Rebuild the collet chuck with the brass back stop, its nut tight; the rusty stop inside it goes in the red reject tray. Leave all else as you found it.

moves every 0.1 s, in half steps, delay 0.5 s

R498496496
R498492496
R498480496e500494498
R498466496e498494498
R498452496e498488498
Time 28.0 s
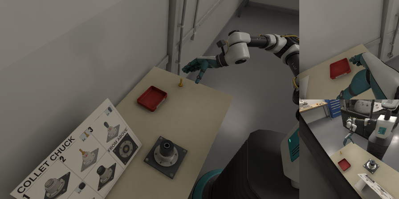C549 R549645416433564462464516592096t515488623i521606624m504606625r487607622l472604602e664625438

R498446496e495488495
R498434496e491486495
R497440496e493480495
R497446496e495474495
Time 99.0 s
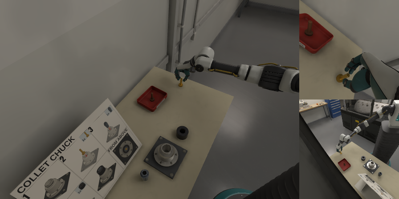C549 R547686453500600500417500556017t515531624i523563626m506563626r490540566l479539559e627626386

Rt500503499i499499499m500500499
Rt501508497i499497498m500498498r500500498l500500498
Rr500500497l501500497
R502484496500498500500t500506498
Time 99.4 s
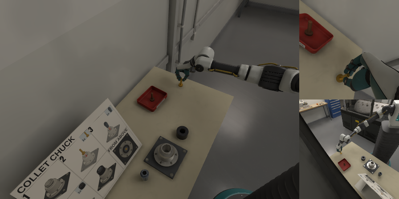C549 R547686453500600500417500556006t515534624i524555625m506556625r490540566l479539559e627626386

R502464496500496500500t500504499r500500497l501501497
R501436490500492500500r500500497
R498416480500486500500l500500498
R493410457500482500500t501506499r500501497l500501498
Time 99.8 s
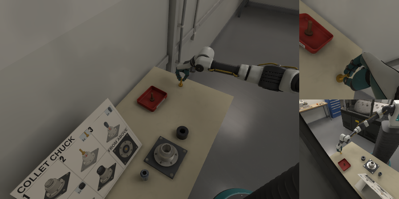C549 R547686453500600500417500556005t515536624i524555625m506556625r490540565l479539558e627626386

R486416430500480500500t501507498m500497499
R479432407500478500500t501508498i499496499r500501498l500501498
R475446394500476500500r499501498
R473462390498476500500m500496498l500501498
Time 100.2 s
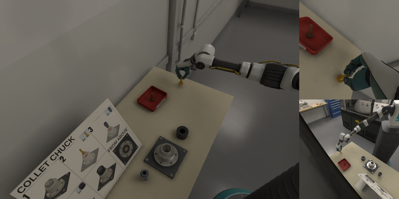C549 R546678452500600500415500553005t515535624i524554625m506556625r490540561l479540555e632622390

R473470386498478500500r500501498
R474478384498478500500
R471484386500478500500
R471488386498478502500t501507498r499501499
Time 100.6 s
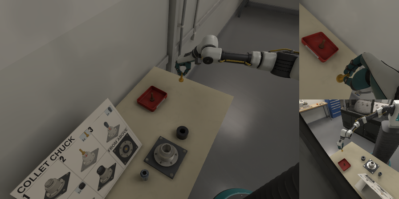C549 R543663438500600501408500540004t515536624i524555625m506556625r490541559l479541553e640613396

R470492386498478502500
R472494384500476500500
R470496384500476500500
R471496386500478500500
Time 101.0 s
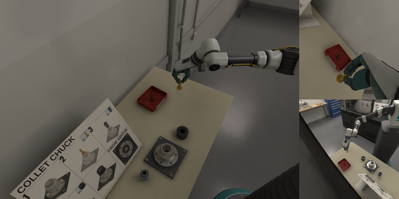C549 R538659416500600500403500525004t515536624i524554625m507556625r490542557l478542551e640616395

R471498386500478500500
R471498386500478500500
R472498384500478500500
R471498386500478500500
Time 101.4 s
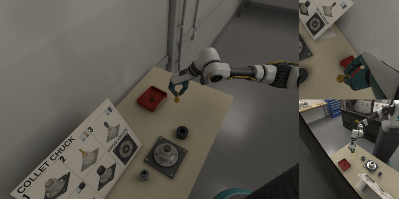C549 R532658393500600500400500509004t515536624i524554625m507556625r489543556l478542551e632631384

R473500390500478498500
R476502398500480500500
R479502409500482500500
R485506428500486500500
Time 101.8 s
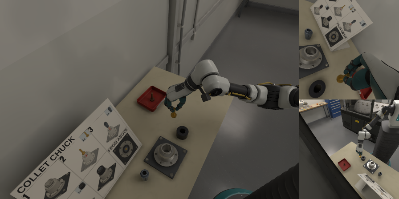C549 R526658370500600500400500494004t515536624i524554625m507556625r489543556l478542551e620645365

R488508446500488500500
R494506465
R498500484
R501498494
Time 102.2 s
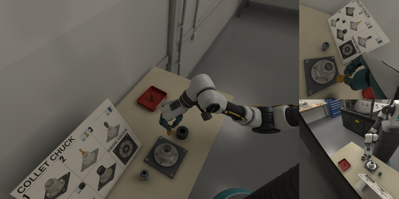C549 R520659348500600500402500479004t515536624i524554625m507556625r489543556l478542551e611650345

hold
R502496498500498500500
hold
R502496498500500500500
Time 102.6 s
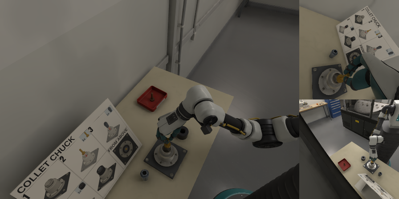C549 R517661339500600500404500472004t515536624i524554625m507556625r489543556l478542551e608651337

R502498496
R500506496
R499518494
R498526496
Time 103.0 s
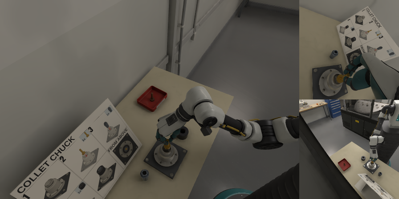C549 R517661339500600500404500472004t515536624i524554625m507556625r489543556l478542551e608651337

R500528496
R502526498
R502528498
R502528498
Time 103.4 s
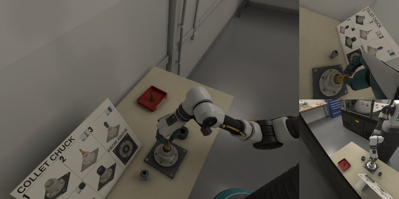C549 R517662338500600500404500472004t515536624i524554625m507556625r489543556l478542551e609652336

R502528498
R502524498
R502520498
R502510496
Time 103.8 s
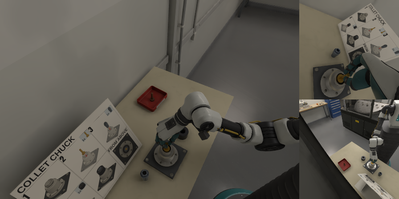C549 R517669338500600500404500472004t515536624i524554625m507556625r489543556l478542551e611653336

hold
hold
hold
hold
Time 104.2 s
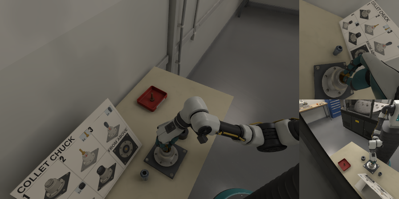C549 R517675338500600500404500472004t515536624i524554625m507556625r489543556l478542551e613654335

hold
R502498498500502500500t500503499i500498499m500498499
R502498498500504500500t500499500i500499500m500499500
Rt500498500i500502500m500502500
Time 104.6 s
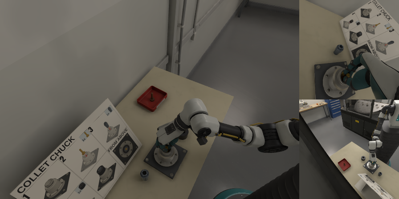C549 R517676338500600500404500472004t515536624i524554625m507556625r489543556l478542551e613654335

Rt500496500i500505500m500505500
Rt500490500i500512500m500512500r500499502l500499501
Ri500513500m500511500r500499504l500500503
Ri500510500m500507500l500499503
Rt500494500i500507500m500502500r500499506l501498506
Rt500499500
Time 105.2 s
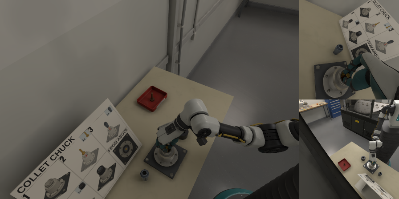C549 R517676338500600500404500474008t515533624i524556625m507558625r489543556l478542551e613655334

Rt500501500i500501500r500499505l500500503
Rt500502500i500498500r500500502l500500502
R500498500m499499501r500500502
hold
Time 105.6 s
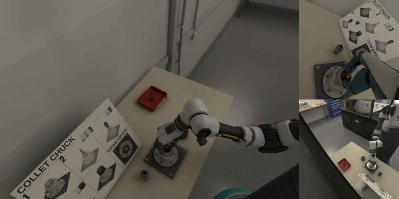C549 R517676338500600500404500474028t515525624i524568625m507568625r490541561l478540555e613655334

hold
hold
R502480498t500494500i500506500m500508500
R500464496502496504500t500487500i500513500m500518500
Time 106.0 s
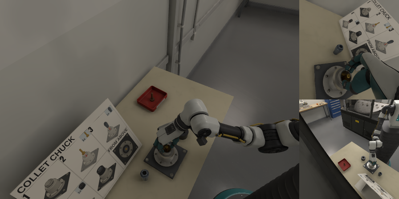C549 R517676338500600500404500474027t515526624i524568625m507567625r490541565l478539559e613655335

R493460489502494514500m500515500
R488470478503494525500m500507500
R482482468504494533500
R476488465504492537500
R474494465504492537500
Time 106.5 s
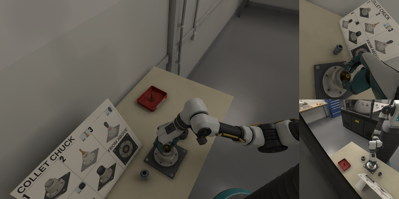C549 R517673338499600500404499473038t515521624i524573625m506574625r490541566l478539559e612654335

R472496464504492537500
R463498455503490527500
R452500448502488514500
R448502449501488494500
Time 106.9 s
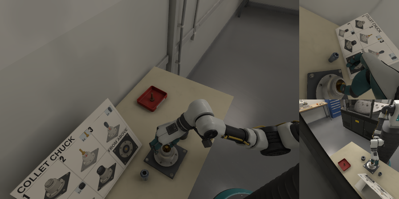C549 R512669333479598502407481468053t515513624i524581625m506581625r490541566l478539559e616657331

R453506458499490476500
R460510467500492466500
R467514472500492464500
R477520477502494466500
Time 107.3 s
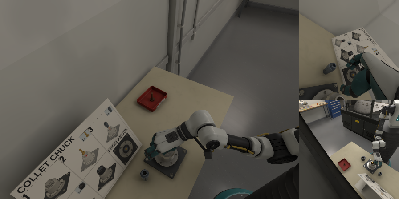C549 R504669325461592502415465461053t515513624i524581625m506581626r490541566l478539559e616657324

R484520482501494472500
R491520489501496478500
R495516495500496484500
R500508498501498490500
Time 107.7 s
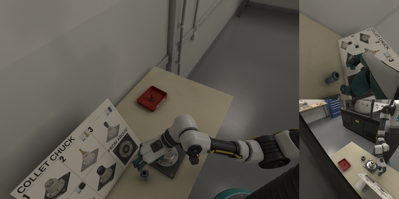C549 R495672318481598500412483456053t515513624i524581625m506581626r490541566l478539559e601648319

R502500498
hold
hold
hold
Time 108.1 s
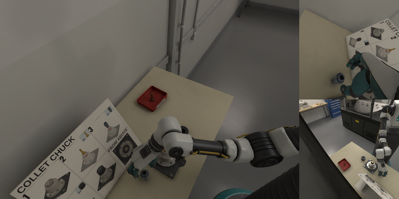C549 R493677315498600500412498453053t515513624i524581625m506581626r490541566l478539559e592640318

R502510498
R502524496t500502500
R502536496t500506500i500497500m500497499r500500499
R502538496t500501500i500499500m501500500r500499500
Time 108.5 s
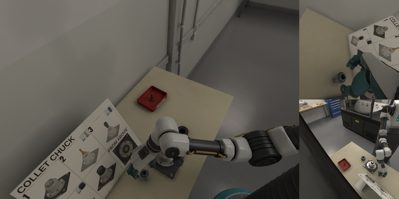C549 R493677315500600500412500452053t515513624i524581625m506581626r490541566l478539559e591639318

R502534498m500499500
R502526498r500500501
Rm500499500
R502502498
hold
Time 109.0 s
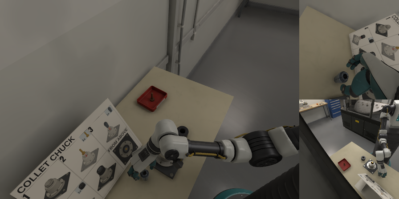C549 R493683315500600500412500452049t515516624i524579625m506580625r490541566l478539559e592640318

hold
Rt500512500i500488500m500488500
hold
Rt500511500i500488500m500489500
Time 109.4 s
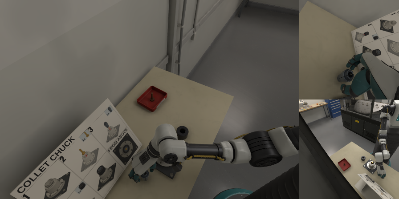C549 R493688315500600500412500452050t515514624i524579625m506579625r490540566l478539559e592640318

Rt500502500i500499500m500499500r500500499
Rt501507498i499498499m500497498r500500497l501500499
Rt501514496i499495498m500494497l501500497
R502486498t501516496i499494498m500493497r500500497
R502466498t501516496i499492498m500491497r500500497
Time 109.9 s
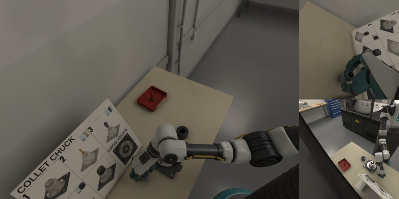C549 R493688315500600500412500452032t515523624i524570625m506570626r490540566l478539559e592640318

R502440498r500500497l501500498
R504418500r500500497l501501498
R509402505r500500497l500501498
R518394514
R531400528r500501497l500500498
